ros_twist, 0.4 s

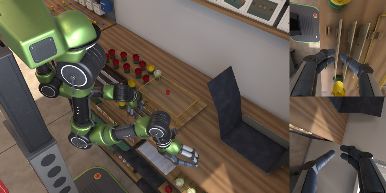R 280 -537 247, 42 -67 -61, 33 -51 79, 13, tips 0 -15 146, 12 14 146, -12 14 147. L 402 -66 53, 9 0 -100, 100 1 9, 12, tips 0 15 146, 12 -14 146, -12 -14 146. Base. Camera -203 -835 1164, 46 53 -71, 74 -68 -3

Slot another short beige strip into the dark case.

right_twist: {linear: {x: 0.000, y: 0.000, z: 0.000}, angular: {x: 0.00, y: 0.00, z: 0.00}}
right_gripper: {position: 0.012}
right_thumb: {thumb_x: 0.000, thumb_y: 0.000, thumb_z: 0.000}
right_index: {index_x: 0.000, index_y: 0.000, index_z: 0.000}
right_middle: {middle_x: 0.000, middle_y: 0.000, middle_z: 0.000}
left_twist: {linear: {x: -0.001, y: -0.001, z: -0.010}, angular: {x: 0.00, y: 0.00, z: 0.00}}
left_gripper: {position: 0.013}
left_thumb: {thumb_x: 0.000, thumb_y: 0.000, thumb_z: 0.000}
left_index: {index_x: 0.000, index_y: 0.000, index_z: 0.000}
left_middle: {middle_x: 0.000, middle_y: 0.000, middle_z: 0.000}
cmd_vel: {linear: {x: 0.000, y: 0.000}, angular: {z: 0.000}}
